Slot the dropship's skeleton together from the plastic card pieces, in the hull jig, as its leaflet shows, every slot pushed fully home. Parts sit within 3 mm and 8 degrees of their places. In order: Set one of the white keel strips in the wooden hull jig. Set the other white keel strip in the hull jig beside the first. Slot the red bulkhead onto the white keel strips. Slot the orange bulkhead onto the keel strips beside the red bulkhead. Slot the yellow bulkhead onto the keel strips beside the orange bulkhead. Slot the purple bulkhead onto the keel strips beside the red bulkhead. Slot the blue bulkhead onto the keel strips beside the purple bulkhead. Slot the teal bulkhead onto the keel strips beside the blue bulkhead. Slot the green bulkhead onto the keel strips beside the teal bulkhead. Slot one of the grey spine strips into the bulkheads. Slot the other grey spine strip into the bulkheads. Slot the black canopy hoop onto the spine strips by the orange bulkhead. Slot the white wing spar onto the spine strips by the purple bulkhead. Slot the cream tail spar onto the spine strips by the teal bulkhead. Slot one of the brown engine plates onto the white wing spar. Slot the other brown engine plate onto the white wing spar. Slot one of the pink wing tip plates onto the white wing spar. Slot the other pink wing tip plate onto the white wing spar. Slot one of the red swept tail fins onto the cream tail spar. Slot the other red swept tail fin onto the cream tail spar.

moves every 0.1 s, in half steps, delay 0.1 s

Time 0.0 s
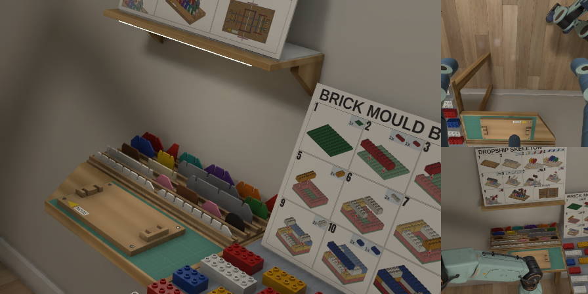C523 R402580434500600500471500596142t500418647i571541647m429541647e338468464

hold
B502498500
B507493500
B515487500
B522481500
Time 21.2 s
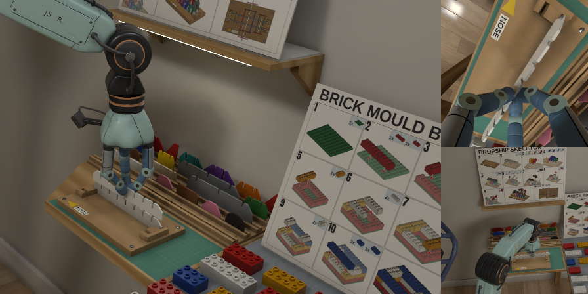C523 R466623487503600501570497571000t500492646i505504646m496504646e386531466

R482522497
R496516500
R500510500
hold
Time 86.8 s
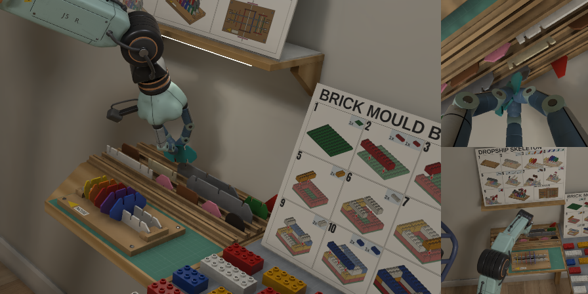C523 R487614520526591533518462591000t500490645i504502645m495502645e392535470

R485494453483468503500
R484494452483466503500
R485496453484466505500
R485496453486466504500
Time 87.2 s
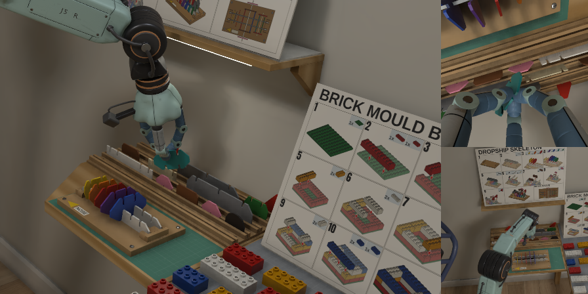C523 R483613508517595526492475596000t500490645i504502645m495502645e392534468

R485496451486466504500
R485496451487466505500
R485496453490466506500
R486496455490466506500
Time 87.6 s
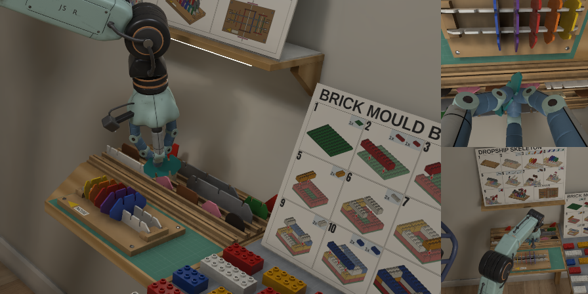C523 R479612499509597521471483594000t500490645i504502645m495502645e392534466

R485496453490466506500
R485504453490464506500
R485510453491466508500
R488518459492470507500
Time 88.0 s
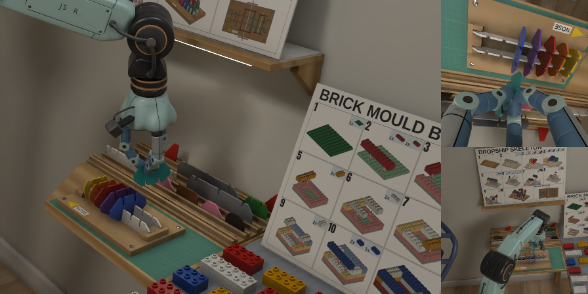C523 R476612489500599515448487584000t500490645i504502645m495502645e393534465

R489522465494474506500
R489522469496476505500
R491518477498482504500
R496518489498490504500
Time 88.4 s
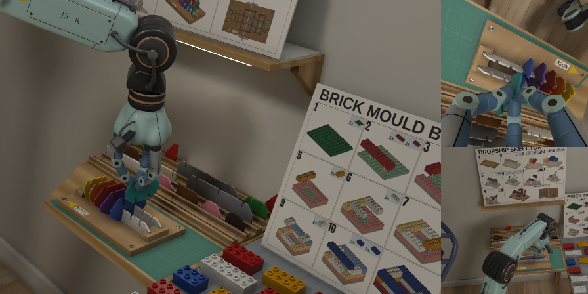C523 R473616480492599510431488571000t500490645i504502645m495502645e394535464

R500518496
hold
R500502500
hold
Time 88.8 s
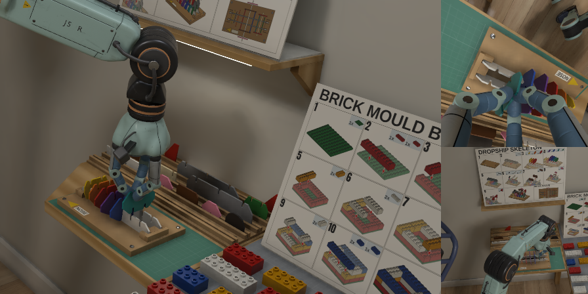C523 R473619479491599509429487569000t500490645i504502645m495502645e395536464

hold
hold
R498504501500498500500
R497508502
R498512501
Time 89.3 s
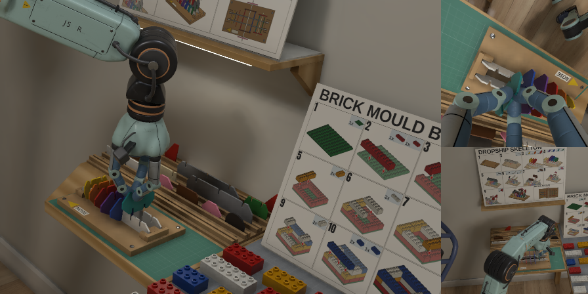C523 R472620479491599508429487569000t500490645i504502645m495502645e395536464

R500512500
R500512500
R500510500
R500510500
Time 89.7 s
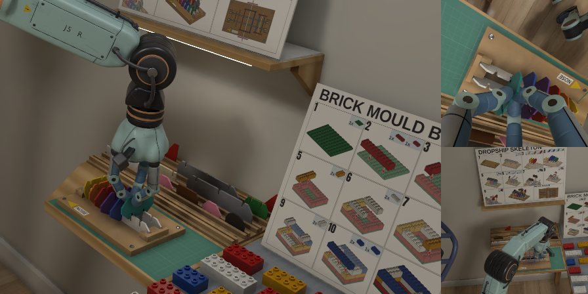C523 R472622479491599508429487569000t500490645i504502645m495502645e396536464

R500512500
R500512500
R500512500
R500510500
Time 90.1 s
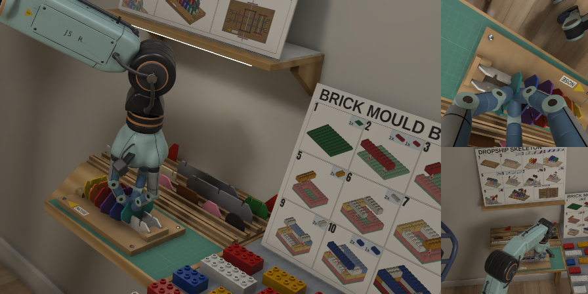C523 R472625479491599508429487569000t500490645i504502645m495502645e397537464

R500510500
hold
R500504500m535481464
hold
hold
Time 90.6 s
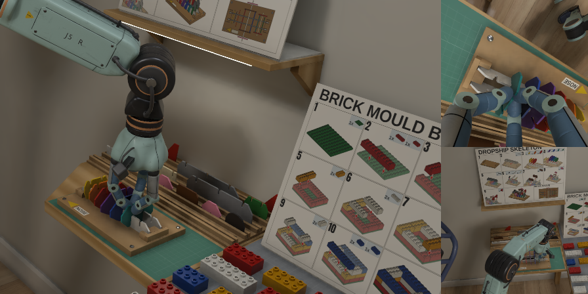C523 R472626479491599508429488569000t500490645i504502645m495502645e397537464

R500502500t500518490i478487482m522488483
Rt500502499i497499499m503499499
R500500500t500498500i501501500m499501500
R500498500t500496500i503502500m497502500
R500492500t500494500i508504500m493504500
